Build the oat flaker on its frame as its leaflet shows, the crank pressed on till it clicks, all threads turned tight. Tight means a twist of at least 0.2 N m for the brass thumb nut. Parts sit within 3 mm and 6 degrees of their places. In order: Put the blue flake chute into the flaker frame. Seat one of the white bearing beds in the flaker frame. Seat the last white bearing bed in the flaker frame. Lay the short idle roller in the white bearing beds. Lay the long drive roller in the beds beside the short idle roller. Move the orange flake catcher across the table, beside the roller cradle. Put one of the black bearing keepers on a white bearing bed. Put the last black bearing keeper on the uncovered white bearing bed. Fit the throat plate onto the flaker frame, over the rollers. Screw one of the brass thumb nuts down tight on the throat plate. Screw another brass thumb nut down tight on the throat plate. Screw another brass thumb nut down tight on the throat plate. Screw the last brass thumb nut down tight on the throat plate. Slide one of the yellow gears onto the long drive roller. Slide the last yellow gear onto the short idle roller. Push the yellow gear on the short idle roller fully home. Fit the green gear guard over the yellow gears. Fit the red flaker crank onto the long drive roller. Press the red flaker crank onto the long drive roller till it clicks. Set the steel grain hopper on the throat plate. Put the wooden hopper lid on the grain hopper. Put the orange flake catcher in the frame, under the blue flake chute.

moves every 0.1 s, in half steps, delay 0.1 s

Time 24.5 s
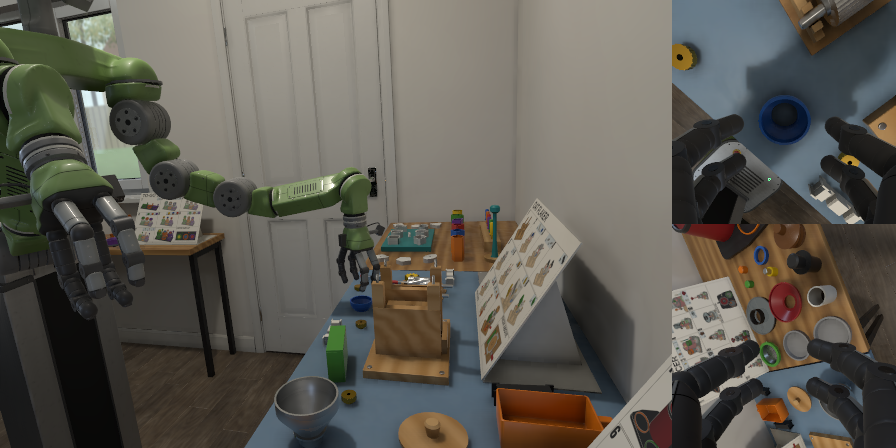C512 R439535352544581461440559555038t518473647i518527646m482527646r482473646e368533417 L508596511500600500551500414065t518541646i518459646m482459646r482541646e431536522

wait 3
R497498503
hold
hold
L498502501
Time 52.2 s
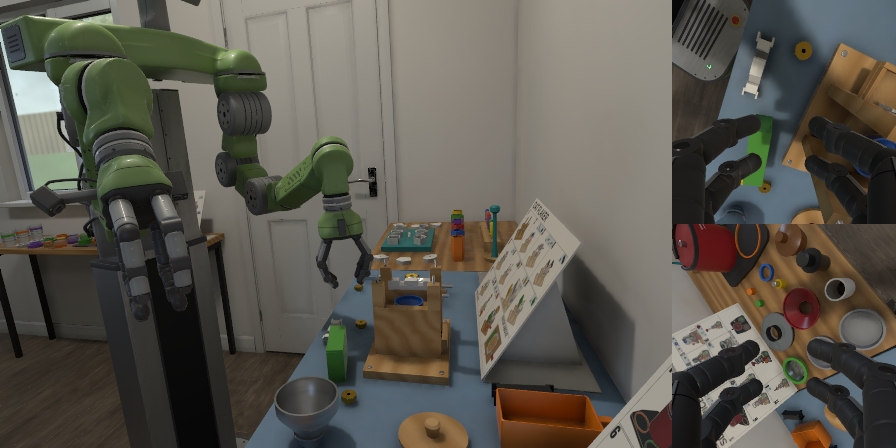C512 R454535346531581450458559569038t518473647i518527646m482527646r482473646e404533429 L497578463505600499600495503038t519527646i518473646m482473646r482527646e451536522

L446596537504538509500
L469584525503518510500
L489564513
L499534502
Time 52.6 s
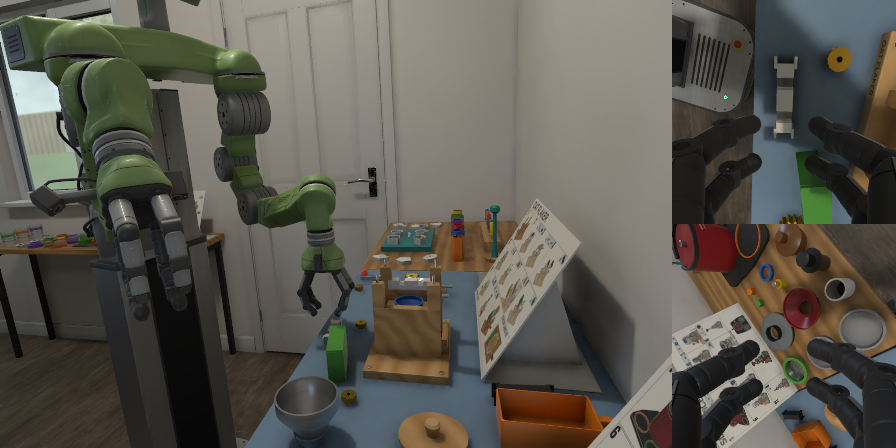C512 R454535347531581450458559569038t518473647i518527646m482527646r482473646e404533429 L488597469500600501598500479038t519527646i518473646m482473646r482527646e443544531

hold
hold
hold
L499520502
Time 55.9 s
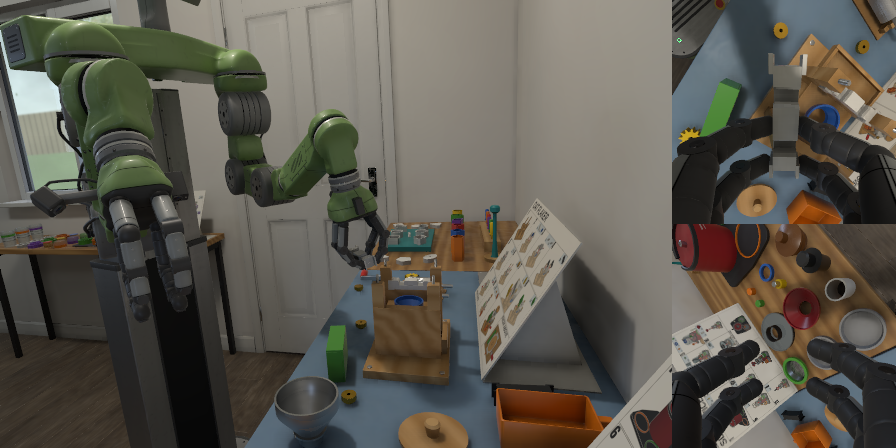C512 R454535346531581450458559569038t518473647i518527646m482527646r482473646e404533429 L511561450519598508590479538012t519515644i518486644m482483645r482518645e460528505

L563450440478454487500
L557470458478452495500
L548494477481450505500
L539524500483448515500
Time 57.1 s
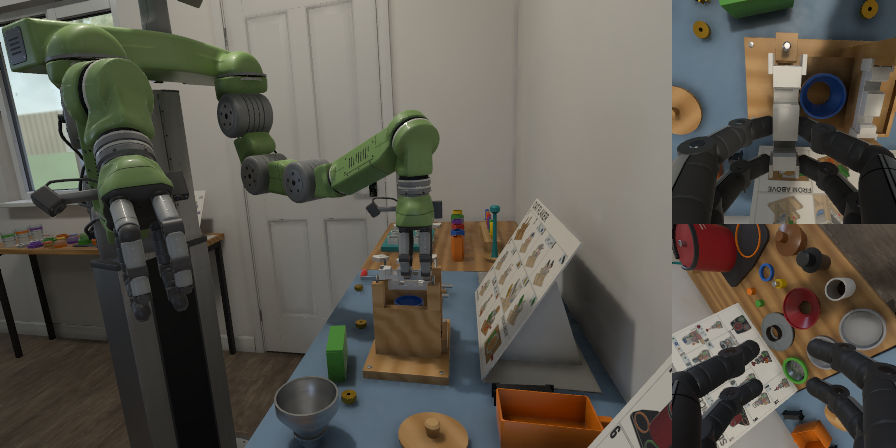C512 R454535346531581450458559569038t518473647i518527646m482527646r482473646e404534428 L534568440500600501526499596012t519515644i518486644m482483645r482518645e481526493

hold
L499500502
L499502502
L499504502
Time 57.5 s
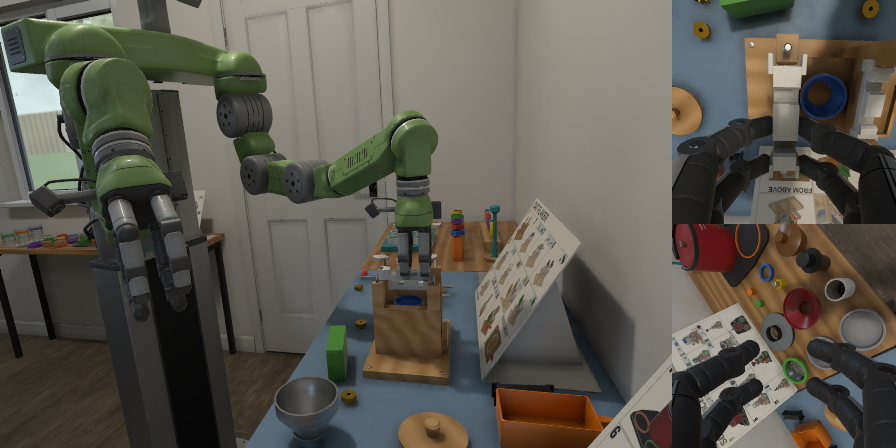C512 R454535346531581450458559569038t518473647i518527646m482527646r482473646e404534428 L533568440500600501527499596012t519515644i518486644m482483645r482518645e481526493

L499506502498500499500
L499510502
L499514504
L499512504
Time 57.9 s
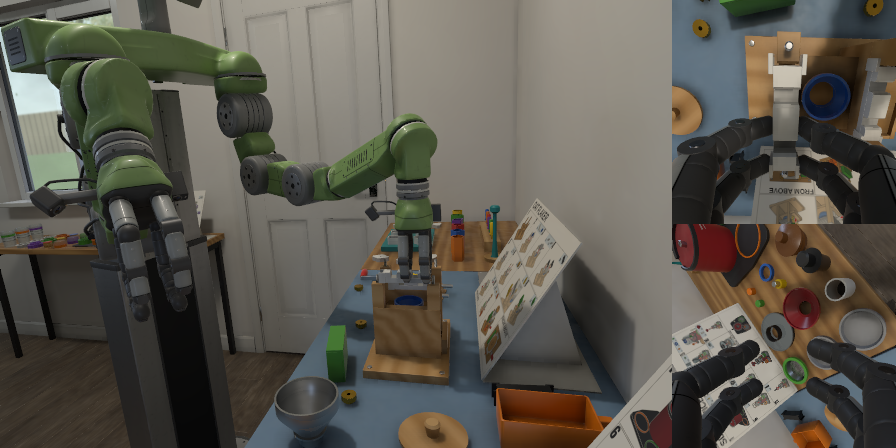C512 R454535346531581450458559569038t518473647i518527646m482527646r482473646e404534428 L533569440501600500527500596012t519515644i518486644m482483645r482518645e481528494

L499508502
L499504502
hold
hold
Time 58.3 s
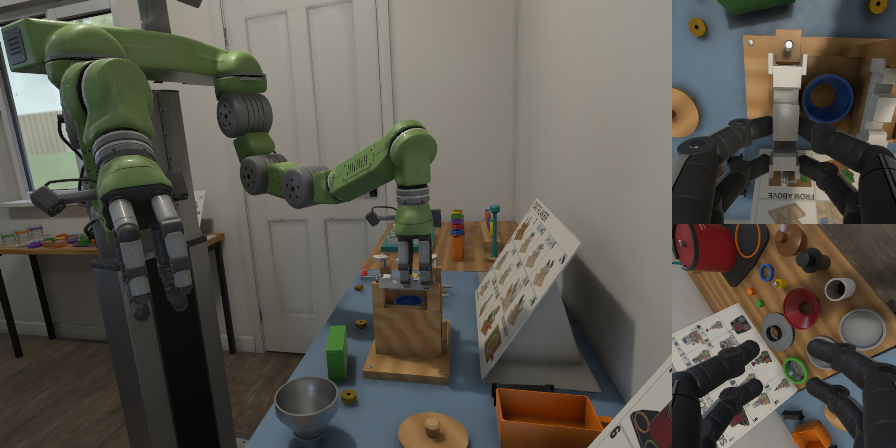C512 R454535346531581450458559569038t518473647i518527646m482527646r482473646e404534428 L533572440501600500527500596012t519515644i518486644m482483645r482518645e481529494

L499504502
L499512502
L499524502
L499532502
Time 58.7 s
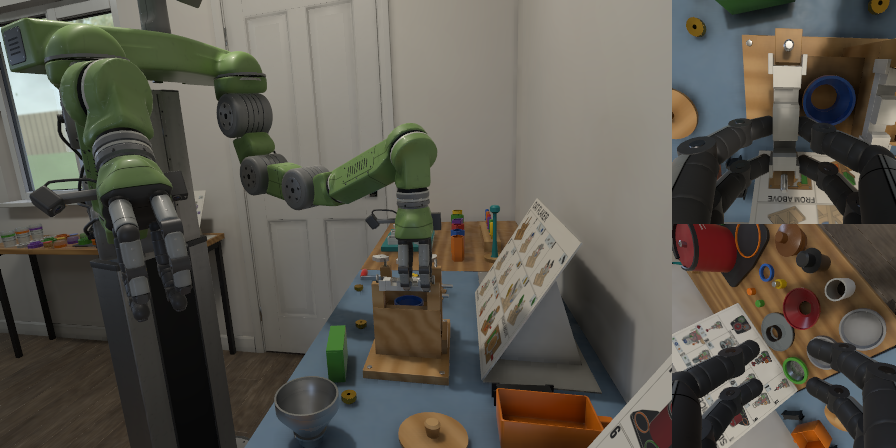C512 R454535346531581450458559569038t518473647i518527646m482527646r482473646e404534428 L533574440501600500527500596012t519515644i518486644m482483645r482518645e481530494

L498538501
L498536501
L498526501
L498516501
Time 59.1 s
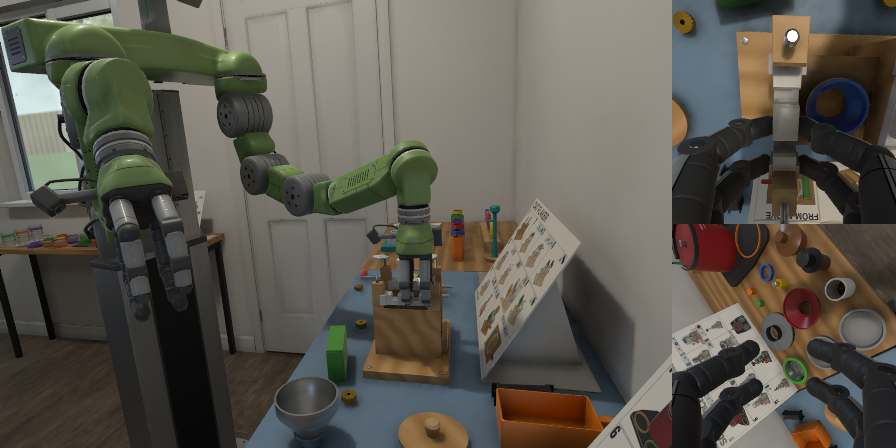C512 R454535347531581450458559569038t518473647i518527646m482527646r482473646e404534428 L533581440501600500527500596012t519515644i518486644m482483645r482518645e480534494

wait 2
Lt500484493i500524488m500528486r500472486
Lt500494498i500509497m500510497r500490497
L499500502t500501500i500499500m500499500r500500501
Lt500501500m500499500r500501500
L499502502t500501500i500498500m500498500r500501500
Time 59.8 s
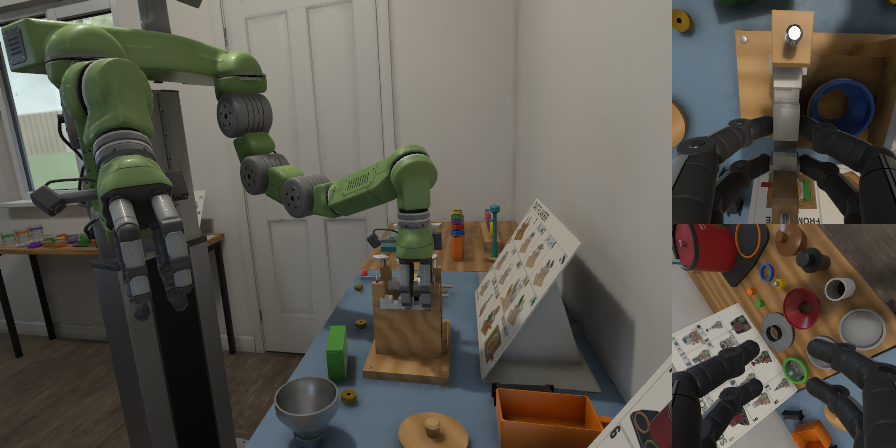C512 R454535347531581450458559569038t518473647i518527646m482527646r482473646e404534428 L533582440501600500527500596015t519516645i518486645m482483646r482519646e480535494

Lt500502500i500498500m500498500r500501500
Lt500505500i500493500m500495500r500504500
Lt500507501i500492501m500495500r500505500
Lm500495500r500505500
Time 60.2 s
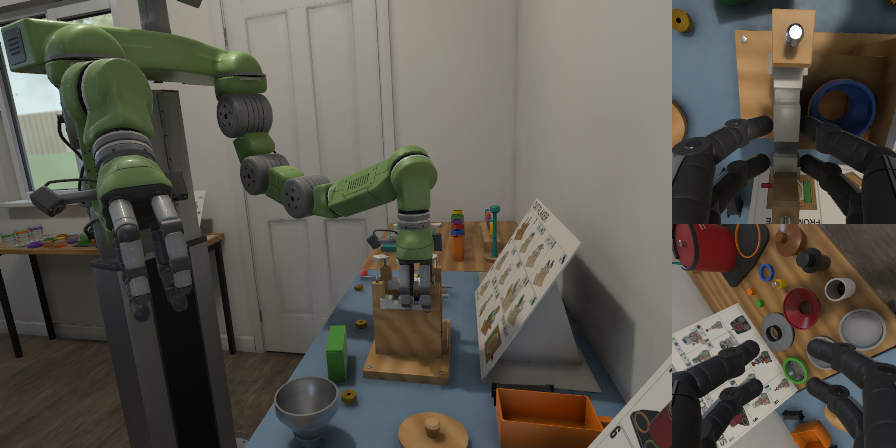C512 R454535346531581450458559569038t518473647i518527646m482527646r482473646e404534428 L533583440501600500527500596021t519519645i518482645m482480646r482522646e480535495

Li500496501r500502500
Li500497501m500498501
hold
hold
L499488502t499501500
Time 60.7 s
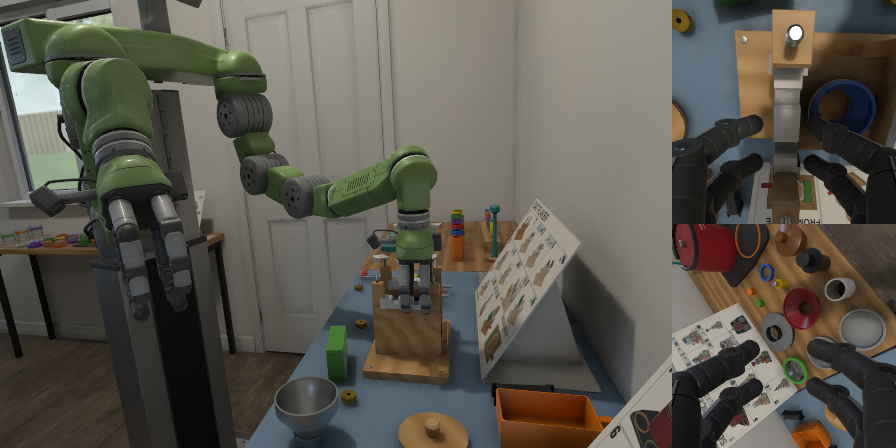C512 R454535346531581450458559569038t518473647i518527646m482527646r482473646e404534428 L533583440501600500527500596034t519525646i518475646m482474647r482526646e480535495

L499474502
L499454502
L499444502
L499448502
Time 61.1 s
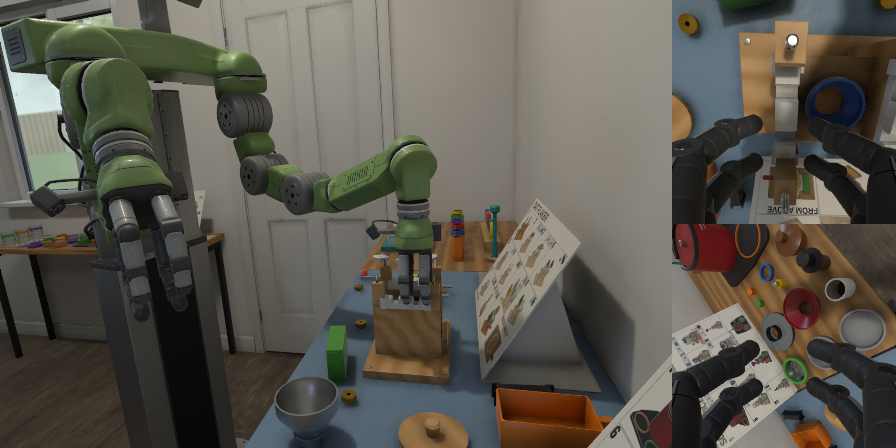C512 R454535346531581450458559569038t518473647i518527646m482527646r482473646e404534428 L533576440501600500527500596035t518526646i518475646m482474647r482526646e480533494

L499464502
L499482502
hold
hold
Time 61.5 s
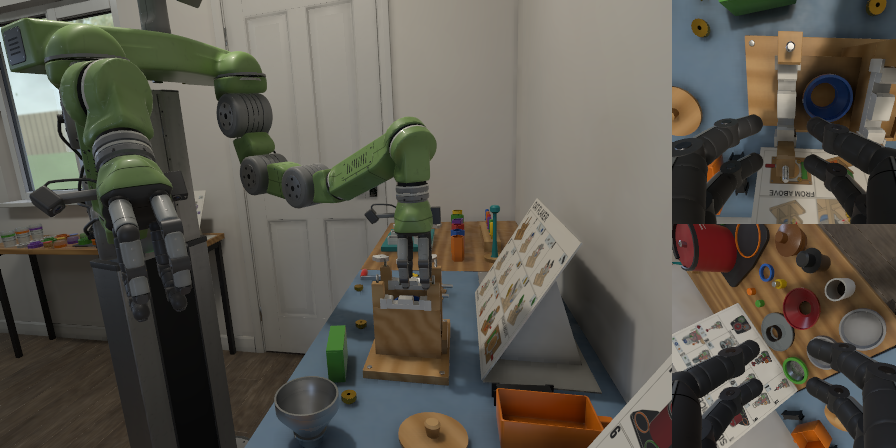C512 R454535346531581450458559569038t518473647i518527646m482527646r482473646e404534428 L533570440501600500527500596035t518526646i518475646m482474647r482526646e481529494

L501488510502500499500t500503500i500496500m500497499r500503500
L501472518t500508500i500491500m500492499r500508500
L502448531502502499500i500492500m500492500
L503428545504504499500
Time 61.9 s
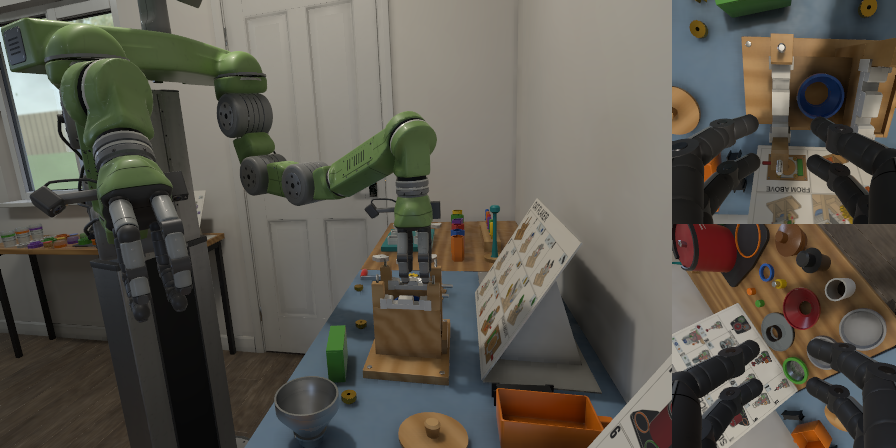C512 R454535346531581450458559569038t518473647i518527646m482527646r482473646e404534428 L534567442501600500527499596045t518531646i518469647m482470646r482530646e481527494

L507414558506504498500
L508412568508502498500
L509434574508504498500
L511466580510504497500
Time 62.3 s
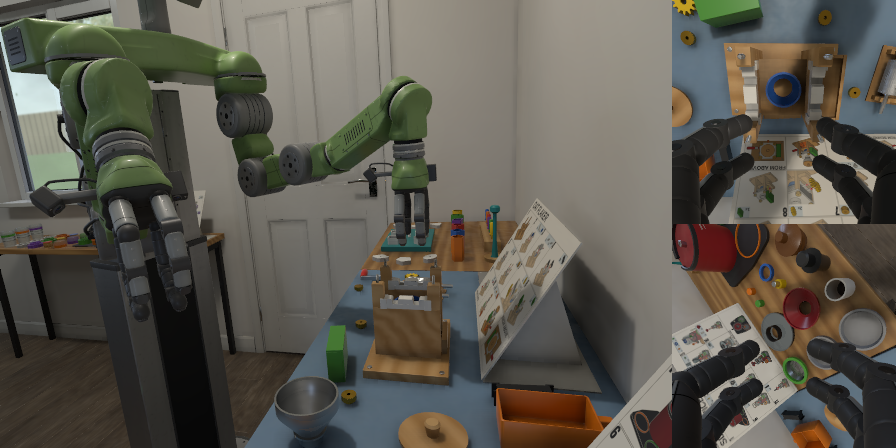C512 R454535346531581450458559569038t518473647i518527646m482527646r482473646e404534428 L535550454503600504529495596051t518534646i518466647m482466647r482534646e480516499

Re502502499 L510508586510504499500e483480544
L512542592510504499500e479506547
Re499496502 L513568596510506497500
L513582598512506497500
